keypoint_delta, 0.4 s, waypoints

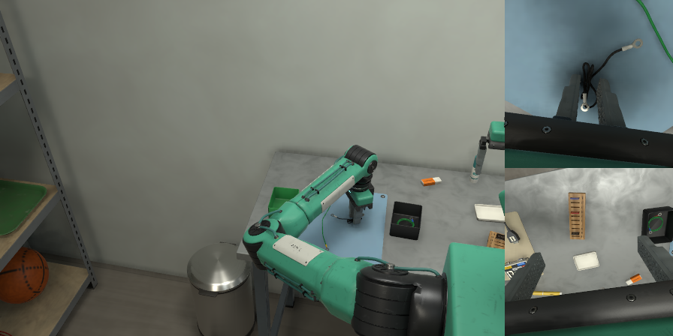R 549 782 961, 0 100 0, -97 0 26, 110. L 244 1076 1138, -1 100 0, -25 -1 97, 20. Camera 1093, -3 61 79, 100 6 0

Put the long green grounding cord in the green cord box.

R500500500500500500500500500 L500491500498499508502499492
